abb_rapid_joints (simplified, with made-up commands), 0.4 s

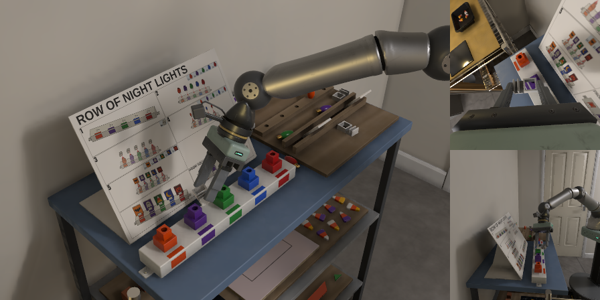R joints -11 56 6 54 26 48 -38, 777 267 996, 30 48 -82, 63 -74 -21, 50. Torso joints 536. Base. Camera 493 1015 1703, 24 -76 -61, -95 -30 0
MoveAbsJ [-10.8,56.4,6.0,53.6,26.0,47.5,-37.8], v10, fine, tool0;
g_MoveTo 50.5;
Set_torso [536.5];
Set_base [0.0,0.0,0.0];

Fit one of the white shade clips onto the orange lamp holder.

MoveAbsJ [-9.4,70.9,18.7,35.7,27.5,45.4,-63.7], v300, fine, tool0;
g_MoveTo 45.1;
